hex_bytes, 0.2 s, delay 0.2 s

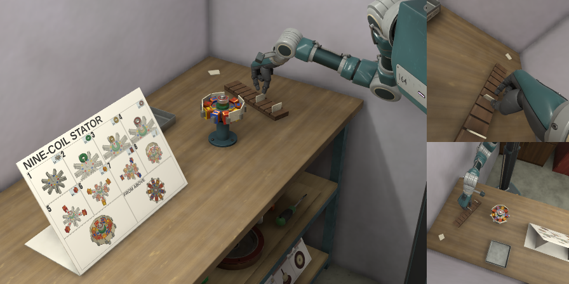R 149 991 1810, 0 100 0, -60 0 80, 5, tips 15 33 125, 16 62 126, 7 44 74, -10 41 66, -22 39 59. Base. Camera 1858, -1 55 83, 100 1 0

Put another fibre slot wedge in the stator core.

7FC7F7890800800800FFF7FC8467FE8047C4803800800800800800800800800800800800800
